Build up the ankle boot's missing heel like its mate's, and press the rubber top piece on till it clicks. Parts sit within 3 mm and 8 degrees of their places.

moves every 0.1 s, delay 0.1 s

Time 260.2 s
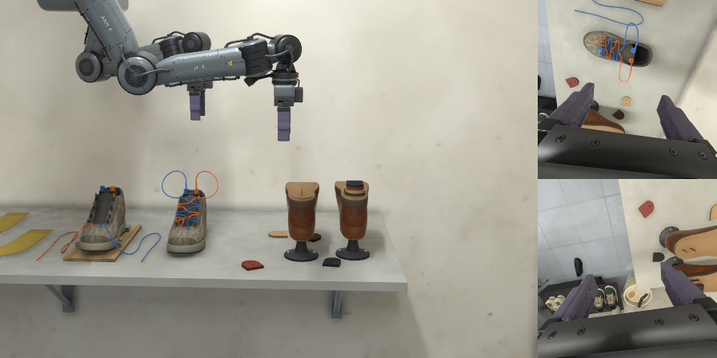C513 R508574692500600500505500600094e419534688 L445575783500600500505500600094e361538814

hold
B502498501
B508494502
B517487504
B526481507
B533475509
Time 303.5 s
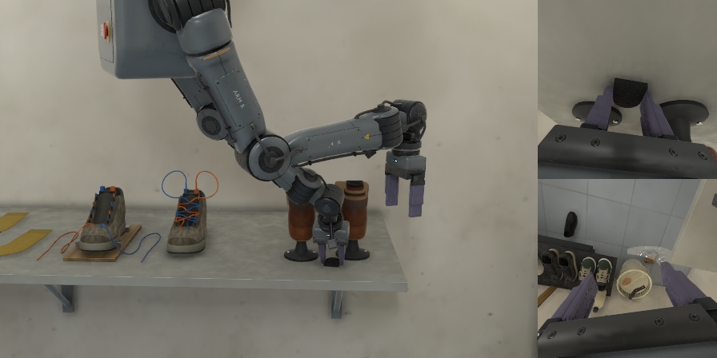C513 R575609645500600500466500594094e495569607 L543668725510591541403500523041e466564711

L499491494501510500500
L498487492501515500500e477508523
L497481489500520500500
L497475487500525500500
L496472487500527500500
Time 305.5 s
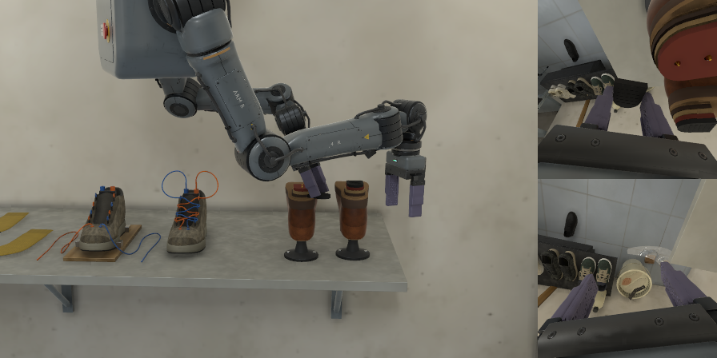C513 R575609645500600500466500594094e495569607 L533617718536590477554500584041e437556757

L493487514500528500500e512480517
L492490515500528501500e514472521
L491493518500528501500e516465524
L489495520500528500500e516465521
L488498520500527500500e516468516
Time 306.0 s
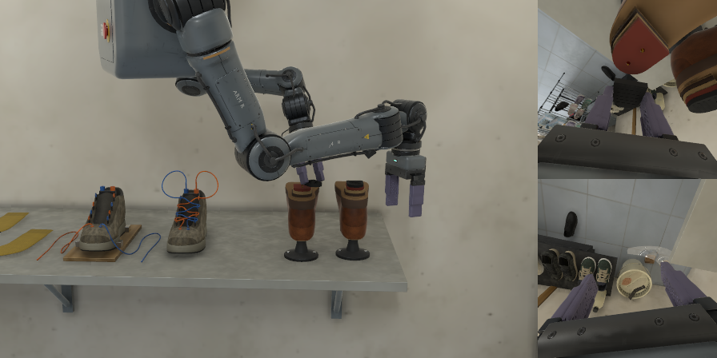C513 R575609645500600500466500594094e495569607 L528611726518591462590500543041e444542768

L489501519500527500500e519469512
L491502517500524500500e518475507
L492502516500519500500e515481504
L494503511500514500500e512487501
L497503507501509500500e509493500
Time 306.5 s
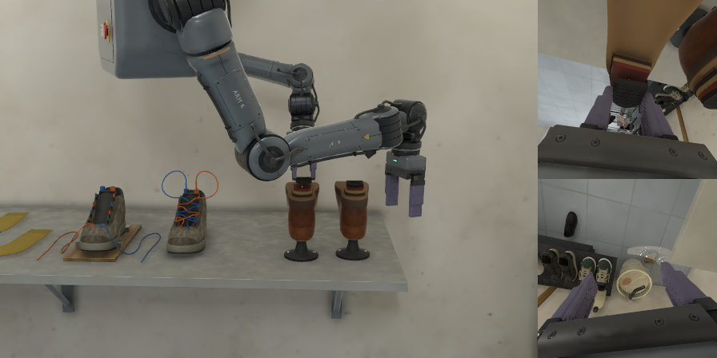C513 R575609645500600500466500594094e495569607 L522611736501590457600500501042e452527774

Le505496500
hold
L500500500500500500500
hold
hold
L500501499
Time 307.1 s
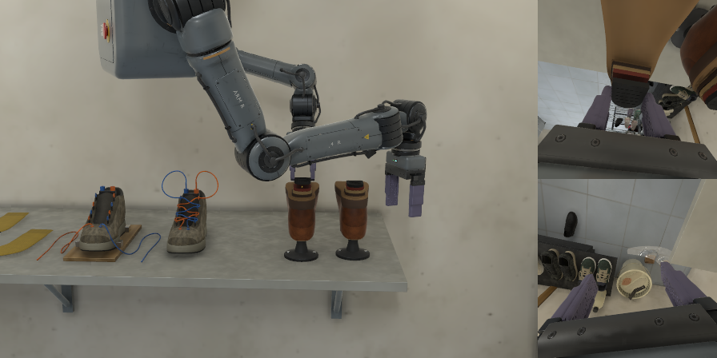C513 R575609645500600500466500594094e495569607 L522612737498591458600500495045e455525774

L500503500500501500500
L500505500e504496500
L500505500
L500505500
L500505500
